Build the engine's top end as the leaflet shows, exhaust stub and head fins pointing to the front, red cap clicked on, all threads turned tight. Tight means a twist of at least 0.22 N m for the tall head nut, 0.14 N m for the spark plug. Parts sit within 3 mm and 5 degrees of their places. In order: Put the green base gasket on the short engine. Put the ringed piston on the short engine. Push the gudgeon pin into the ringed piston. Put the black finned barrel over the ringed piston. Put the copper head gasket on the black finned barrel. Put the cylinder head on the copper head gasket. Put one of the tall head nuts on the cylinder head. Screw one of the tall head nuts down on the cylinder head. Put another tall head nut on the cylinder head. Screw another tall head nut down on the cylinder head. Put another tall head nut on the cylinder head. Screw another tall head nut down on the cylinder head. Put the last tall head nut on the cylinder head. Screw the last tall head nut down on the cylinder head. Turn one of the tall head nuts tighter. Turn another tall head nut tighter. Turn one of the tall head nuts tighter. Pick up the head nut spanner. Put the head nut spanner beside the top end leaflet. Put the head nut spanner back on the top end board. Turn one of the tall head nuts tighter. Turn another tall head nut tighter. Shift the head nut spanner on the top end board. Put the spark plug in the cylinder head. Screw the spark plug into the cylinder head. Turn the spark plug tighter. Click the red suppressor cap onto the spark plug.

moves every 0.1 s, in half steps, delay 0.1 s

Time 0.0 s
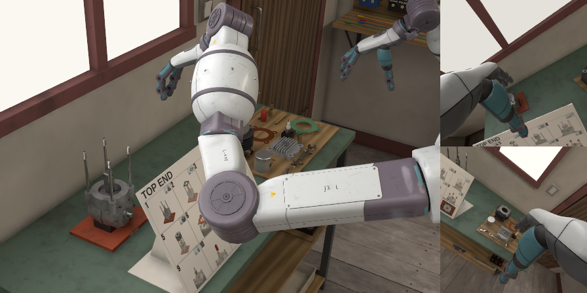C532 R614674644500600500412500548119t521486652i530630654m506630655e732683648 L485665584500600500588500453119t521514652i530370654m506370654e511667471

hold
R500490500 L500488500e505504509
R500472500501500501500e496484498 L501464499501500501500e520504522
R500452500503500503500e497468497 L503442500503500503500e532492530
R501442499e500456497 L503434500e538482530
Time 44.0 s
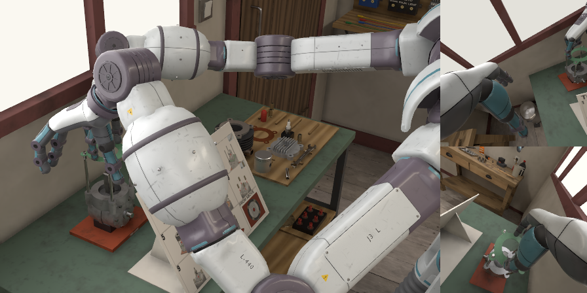C532 R430693573512599493450500413048t521512654i522604655m509555579e542651622 L438651477500600500595501469119t521514652i530370654m506370654e526671409

R500508500501500501500e503498505
R501514499502500504500
R503516500503500505500
R503524500505500507500
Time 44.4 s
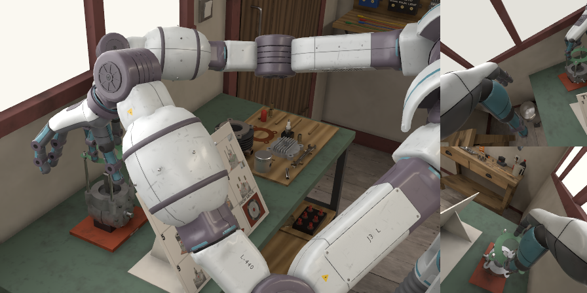C532 R430695573511599494450500413048t521511654i522604655m509555579e543651623 L438651477500600500595501469119t521514652i530370654m506370654e526671409

R501526499503500508500
R501532499505500510500
R504538498505500510500
R503540500503500508500
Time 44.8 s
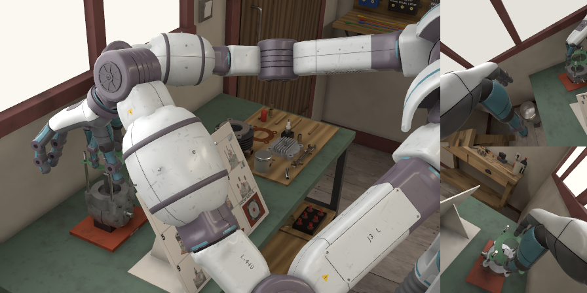C532 R431700573505600497450500413048t521512654i522605655m509555579e545655626 L438651477500600500595501469119t521514652i530370654m506370654e526671409

R503540500503498505500
R501540499502498504500
R501540499
R500540500501500501500
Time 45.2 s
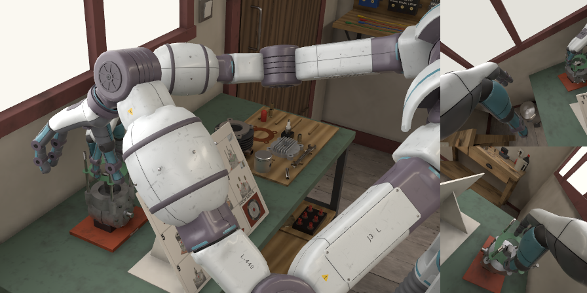C532 R431709573501600500451500413048t522512654i522605655m509555579e547660627 L438651477499600500595501469119t521514652i530370654m506370654e526671409

R500538500e504510496
R500538500e503510497
R500532500e503510494
R500528500
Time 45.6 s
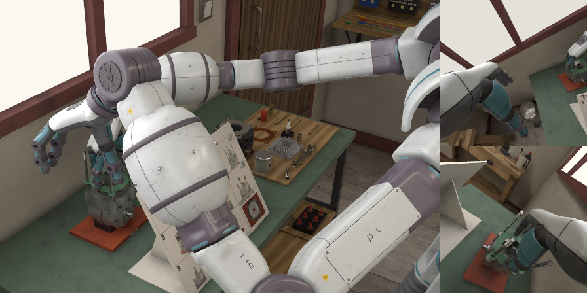C532 R431717573500600501451501413048t522512654i522605655m509555579e548663626 L438651477499600500595501469119t521514652i530370654m506370654e526671409

R500518500
R500514500
R500512500
R500506500
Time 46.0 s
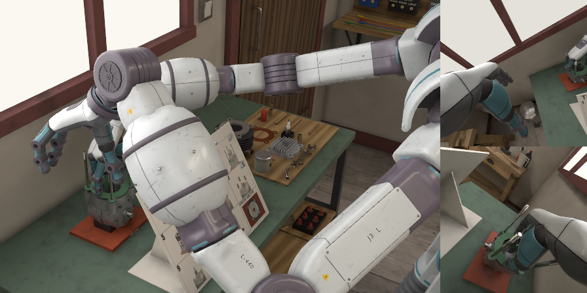C532 R431722573500600501451501413048t522512654i522605655m509555579e548665624 L438651477500600500595501469119t521514652i530370654m506370654e526671409

hold
hold
hold
R500504500
R500506500
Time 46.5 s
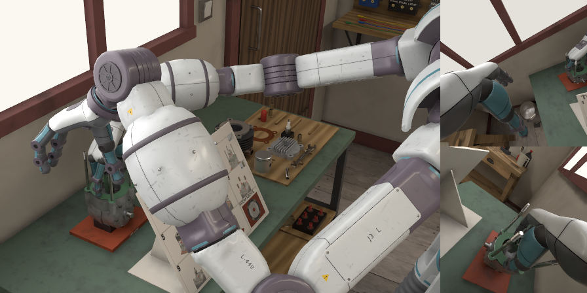C532 R431722573500600501451501413048t522512654i522605655m509555579e548665624 L438651477500600500595501469119t521514652i530370654m506370654e526671409

R501508501
R501510501
R500500500
hold
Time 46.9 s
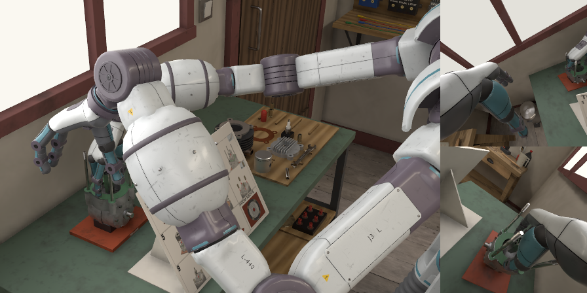C532 R431723573500600500451501413048t522512654i522605655m509556578e548665624 L439651477500600500595501469119t521514652i530370654m506370654e526671409

hold
hold
hold
hold
Rt501520498i502482499
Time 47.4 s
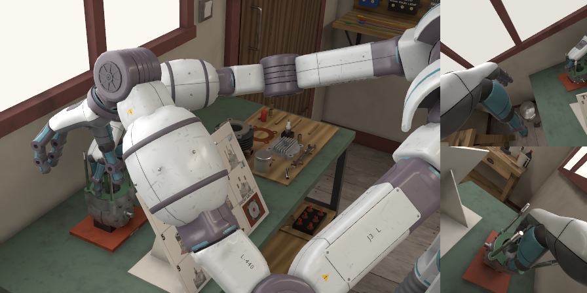C532 R431722573500600501451501413048t522512654i522605655m509555579e548665624 L439651477500600500595501469119t521514652i530370654m506370654e526671409

R501502501499500501500t500510500i500491500m500498504
Rt500498500i500502500m500499509
Rt499493499i499506499m500499512
Rt499492499i499507499m499501511
Rm499501509
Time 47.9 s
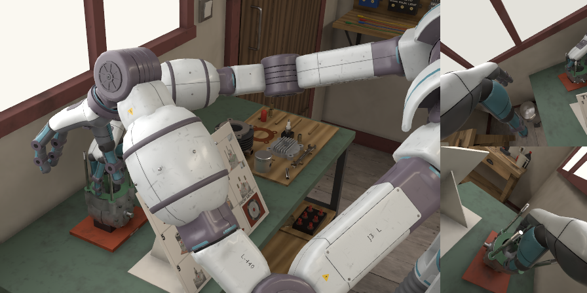C532 R431722573500600500450500413049t522511654i522606655m509553585e549666624 L439651477499600500595501469119t521514652i530370654m506370654e526671409

Rt500498500i500502500
Rm500501507
Rm500502507
hold
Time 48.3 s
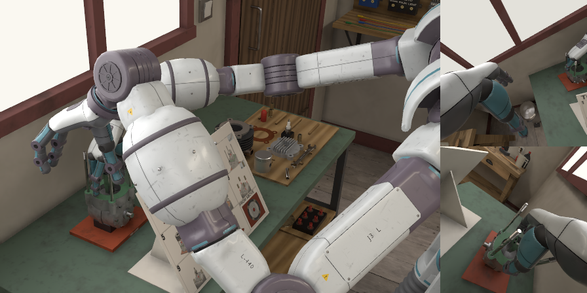C532 R430722574500600499450499413058t521504653i521612654m508554591e549666624 L438651477500600500595500469119t521514652i530370654m506370654e526671409

R503504494
R504496493
R504482493
R504462493
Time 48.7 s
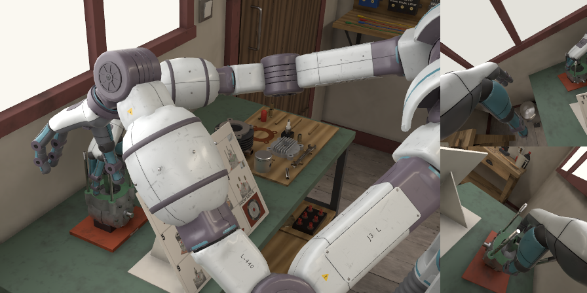C532 R431721574500600499450499413058t521505653i521612655m508555596e549665625 L438651477500600500595500469119t521514652i530370654m506370654e526671409

R501438496
R500412500m500499497
R501400501m500499496e492452517
R501398501e491448516
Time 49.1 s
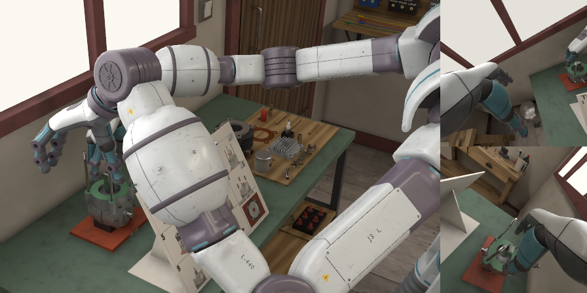C532 R431706573499600500451500413058t521505653i521612655m508555596e548661627 L439651477499600500595501469119t521514652i530370654m506370654e526671409

R500408500e491454510
R500430500m500500499e492466506
R500456500
R500478500
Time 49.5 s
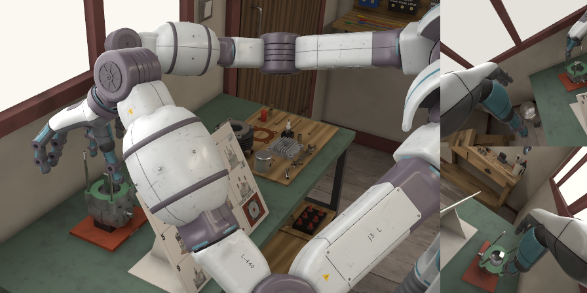C532 R431689573500600500451500413058t521505653i521612655m508555593e547652630 L439651477500600500595501469119t521514652i530370654m506370654e526671409

hold
hold
hold
hold
Rt500499500
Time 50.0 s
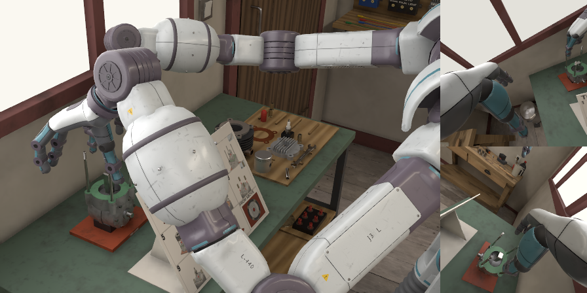C532 R431687573500600500451500413058t521505653i521612655m508555593e546650630 L438651477499600500595501469119t521514652i530370654m506370654e526671409

Rt500496501i502505501m500501512
Rt500490500i505511500m499510535
Rt500485499i507515499m498544556
Rt501486498i506509499m498570548
Ri504507499m499564526
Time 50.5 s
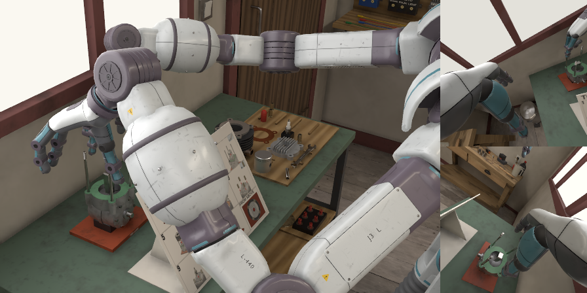C532 R431687573500600500451500413077t521496653i526622655m507564629e546650630 L438651477499600500595501469119t521514652i530370654m506370654e526671409

Ri502504499m499533506
Rm500514499
hold
hold
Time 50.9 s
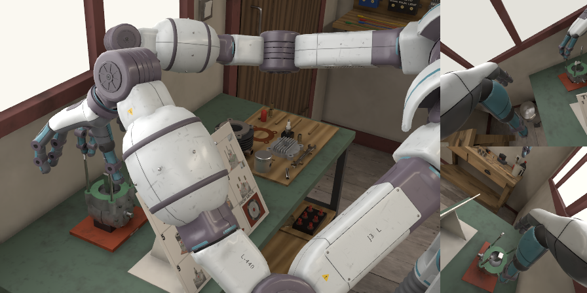C532 R431687573500600500451500413119t522487652i530629653m506626655e546650630 L438651477499600500595501469119t521514652i530370654m506370654e526671409

hold
hold
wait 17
R501472501t500508501i500492501m500496500
R509446508t500512501i500489501m500493500
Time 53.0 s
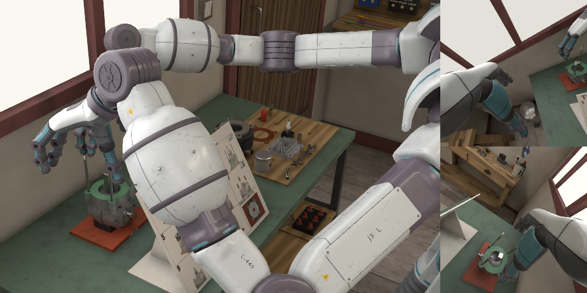C532 R431687573500600500451500413119t522487652i530630653m506630654e546650630 L438651477500600500595501469119t521514652i530370654m506370654e526671409

R540448528501502501500t499514501i500487501m500490500
R572478549500504500500t499512500i500489500m500489500
R593498564500504500500t500511500i500489500m500489500e575522597
R596500567499504499500t500507500i500489500m500489500e580518593
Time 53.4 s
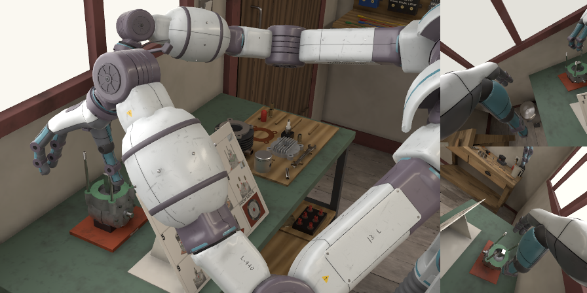C532 R441679579499600501449500414093t521503653i530614654m506618654e552650639 L438651476500600501595500469119t521514652i530370654m506370654e526671409

R594500566499504499500t500507500i500495500m500489500
R594504563500504497500i500496500m500495500
R594504560500504497500m500495500
R594502560500506497500t500502500i500497500m500499500
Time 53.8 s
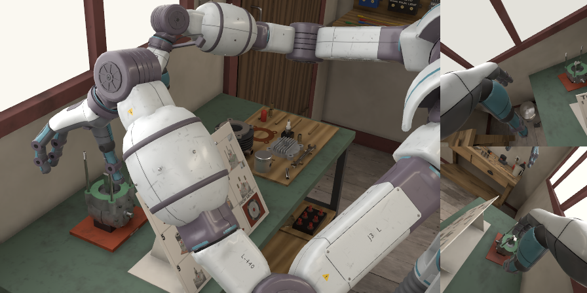C532 R461679593498600501446500416075t521511653i530606654m506608654e569653658 L438651477500600500595501469119t521514652i530370654m506370654e526671409

R596504564t500509500i500493500m500497500
R596502564497504497500t500501500i500499500e596498564
R596502564497504497500t500499500i500501500
R594502563500504497500
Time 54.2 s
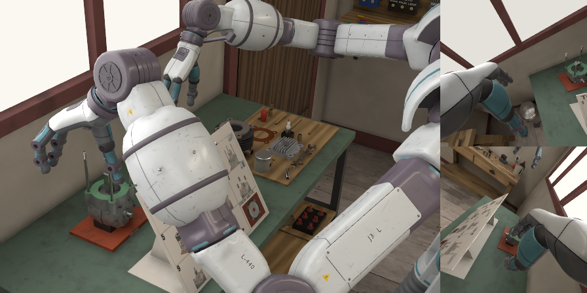C532 R481679606498600501443500418067t521515653i530601654m506605654e588655672 L438651477499600501595501469119t521514652i530370654m506370654e526671409

R594502563500504497500i500502500
R594504563500506497500
R596504564
R596504564500504497500
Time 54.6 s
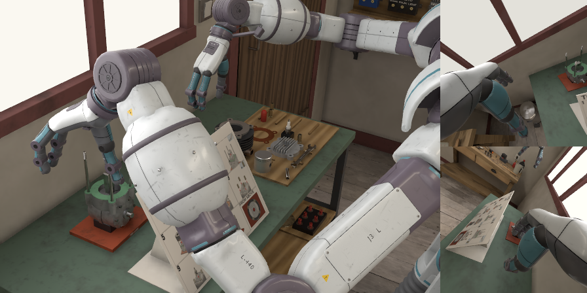C532 R500679619499600501440500420072t521512653i530604654m506605654e610653683 L438651477500600501595501469119t521514652i530370654m506370654e526671409

R594502563499504499500e615466533
R594502563499506499500e618458528
R594502563500506497500e617454522
R594504563500504497500
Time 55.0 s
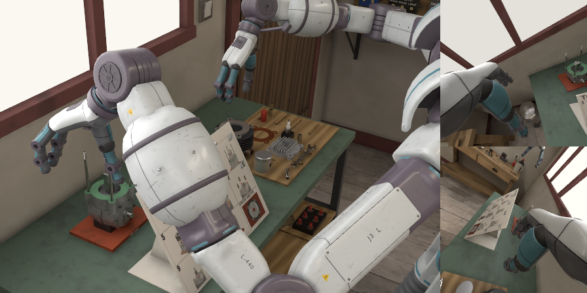C532 R520680632499600501438500422072t521512653i530604654m506605654e634647690 L438651477499600501595501469119t521514652i530370654m506370654e526671409

R593512562500504497500
R588524558499504499500
R572552548499504499500
R550582534
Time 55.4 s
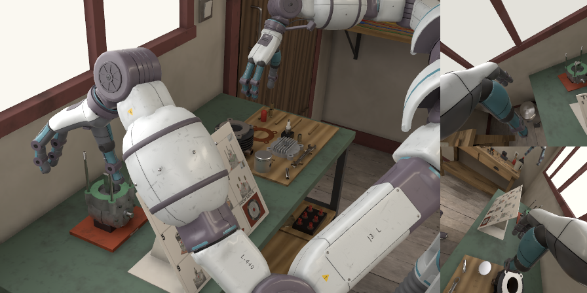C532 R539683644499600501435500424072t521512653i530604654m506605654e659636692 L439651477499600501595501469119t521514652i530370654m506370654e526671409

R524602519
R506610508
R500612503
R500610500
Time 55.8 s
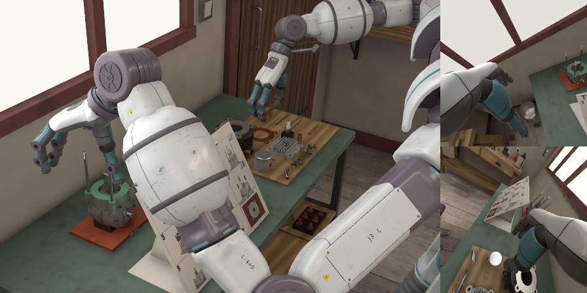C532 R543705648500600500435500424072t521512653i530604654m506605654e666635692 L438651477500600500595501469119t521514652i530370654m506370654e526671409

R503608500
R501602499e484530497
R501584501
R497560500
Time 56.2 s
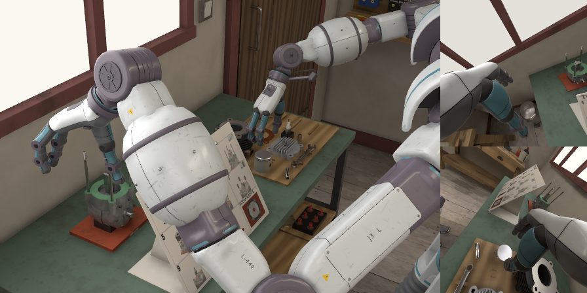C532 R543727648500600500435500424072t521512653i530604654m506605654e663642691 L439651477499600500595501469119t521514652i530370654m506370654e526671409

R500534500
R500510500
hold
hold
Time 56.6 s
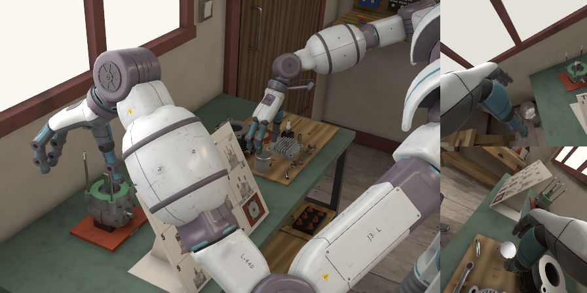C532 R543733649500600501435500424072t521512653i530604654m506605654e662645691 L438651477499600500595501469119t521514652i530370654m506370654e526671409

hold
hold
R499508499500492500500
R498518496500484500500
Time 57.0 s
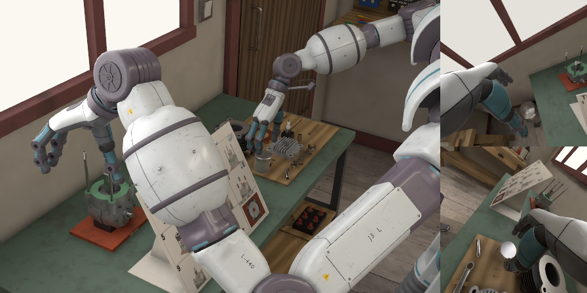C532 R543733649500600501435501424072t521512653i530604654m506605654e662645691 L438651477500600500595501469119t521514652i530370654m506370654e527671409

R498524496499480499500
R500522497499484499500
R499524499500490500500
R500528500
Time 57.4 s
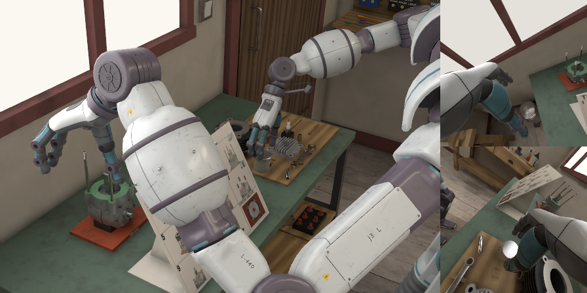C532 R543738648500600500445500416072t521512653i530604654m506605654e659649690 L438651477500600500595501469119t521514652i530370654m506370654e527671409

R501530501
R500530500
R500528500
R500526500
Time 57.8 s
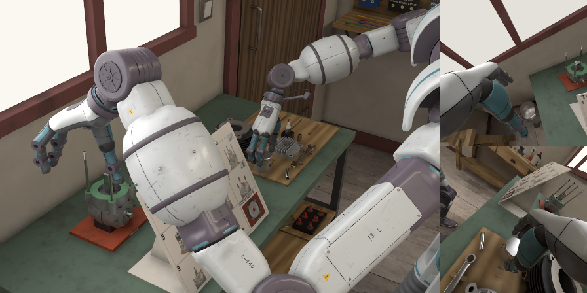C532 R543744648500600500446500416072t521512653i530604654m506605654e657652689 L439651477499600500595501469119t521514652i530370654m506370654e527671409

R500516500
hold
R500500500
hold
Rt500502500i500498500m500498500
Rt500506500i500494500m500495500
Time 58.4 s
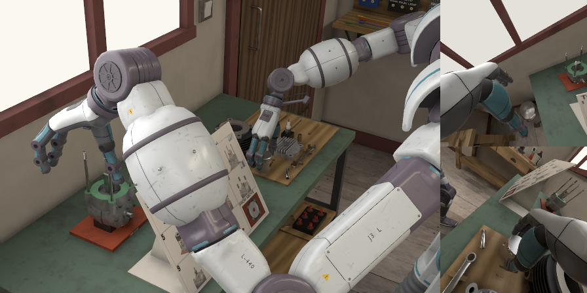C532 R543747648500600501446500416072t521512653i530604654m506605654e657654689 L438651477499600500595501469119t521514652i530370654m506370654e527671409

Rt500509500i500491500m500492500
Rt500511500i500489500m500490500
Rt500511500i500489500m500489500
Rt500504500i500490500m500489500
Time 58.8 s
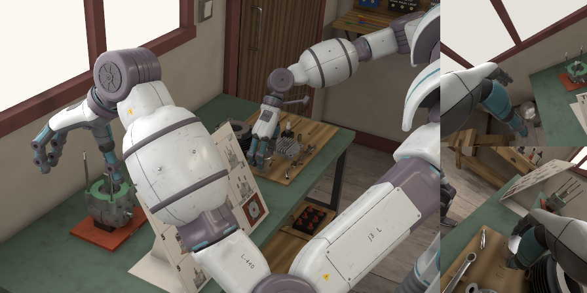C532 R543747648500600501446500416053t521521653i530594654m506595654e657654689 L438651477500600500595501469119t521514652i530370654m506370654e527671409

Ri500498500m500501500
Rt501513498i500494499m500500499
Rt502524495i500490497m500498498
Rm500495498
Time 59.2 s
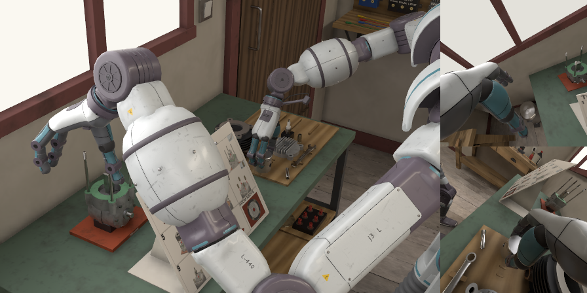C532 R543747648500600501446501416051t521522653i530592655m506594654e657654689 L438651477500600500595501469119t521514652i530370654m506370654e527671409

Rt502524495i500484497m500490498
Ri499483497
hold
hold
R500470500
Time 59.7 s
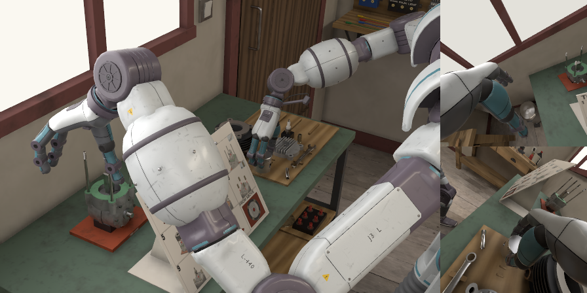C532 R543747648500600501446500416049t522524653i530592654m506593654e657654689 L438651477500600500595501469119t521514652i530370654m506370654e527671409

R500436500
R499404501
R501390499
R501382501
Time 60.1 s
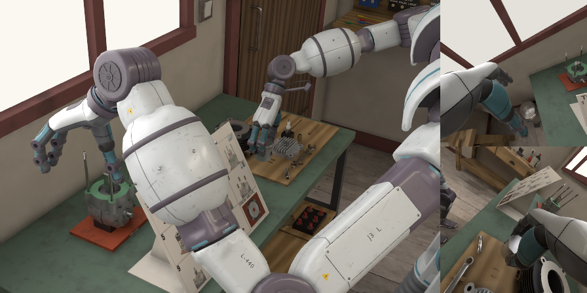C532 R543732648499600501446500416049t522524653i530592654m506593654e659649690 L438651477500600500595501469119t521514652i530370654m506370654e526671409

R500382500
R499384501e510458507
R497384500e506462505
R490386493e496474504
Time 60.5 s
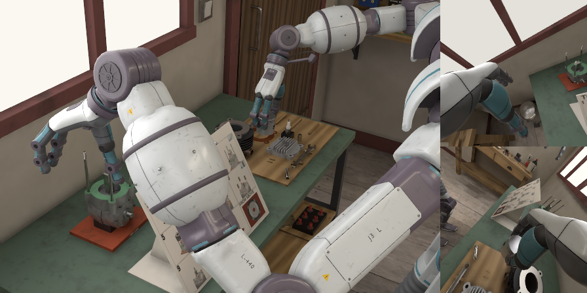C532 R543708648499600501446501416049t522524653i530592654m506593654e662639691 L438651477500600500595500469119t521514652i530370654m506370654e526671409

R476392484
R451412467
R427436453
R409464443500498500500
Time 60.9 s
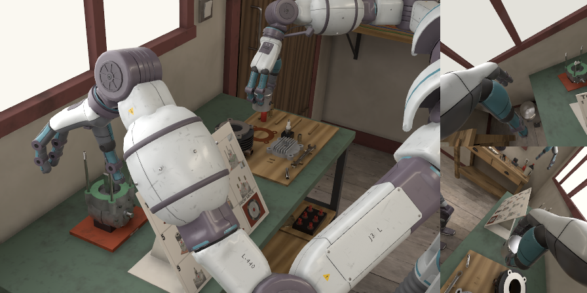C532 R537687643499600501446500416049t522524653i530592654m506593654e658638692 L439651477499600500595501469119t521514652i530370654m506370654e526671409

R402478439500498500500
R403484434e380540484
R404484433e381530480
R406484434501498501500e384526474
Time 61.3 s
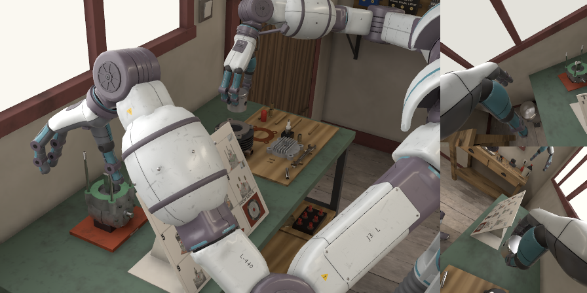C532 R517683630500600500447500415049t522524653i530592654m506593654e634648690 L438651477500600500595500469119t521514652i530370654m506370654e526671409

R406486434e386524468
R404484436e389516462
R404486436t500523496e393512458
R403484437500498503500e394506453
